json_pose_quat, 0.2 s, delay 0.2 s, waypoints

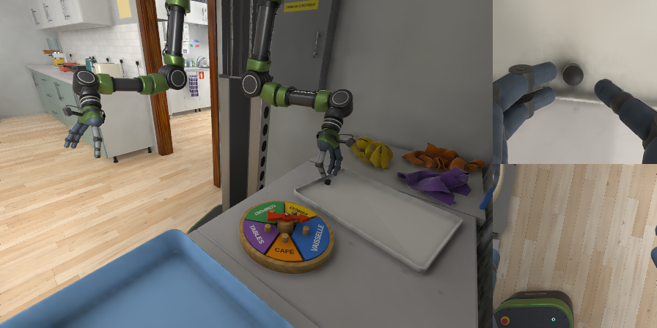R 571 -262 94, 45 -2 -89, 6 -100 5, 126, tips 0 -75 146, 12 74 147, -12 74 147. L 193 509 50, 7 18 -98, 92 -38 -1, 32, tips 0 26 145, 12 -23 147, -12 -24 146. Base. Camera 949 590 417, -79 -42 -44, -49 87 3
{"right": {"position": [0.571, -0.262, 0.094], "rotation": [0.015, 0.972, 0.032, 0.231], "gripper": 0.126, "thumb": [0.000, -0.075, 0.146], "index": [0.012, 0.074, 0.147], "middle": [-0.012, 0.074, 0.147]}, "left": {"position": [0.193, 0.509, 0.050], "rotation": [0.057, -0.828, -0.552, -0.081], "gripper": 0.032, "thumb": [0.000, 0.026, 0.145], "index": [0.012, -0.023, 0.147], "middle": [-0.012, -0.024, 0.146]}, "base": [0.000, 0.000, 0.000]}

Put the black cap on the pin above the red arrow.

{"right": {"position": [0.571, -0.261, 0.094], "rotation": [0.016, 0.972, 0.032, 0.232]}, "left": {"position": [0.196, 0.514, 0.025], "rotation": [-0.001, -0.832, -0.555, 0.001], "gripper": 0.024, "thumb": [0.000, 0.022, 0.145], "index": [0.012, -0.019, 0.147], "middle": [-0.012, -0.020, 0.146]}}
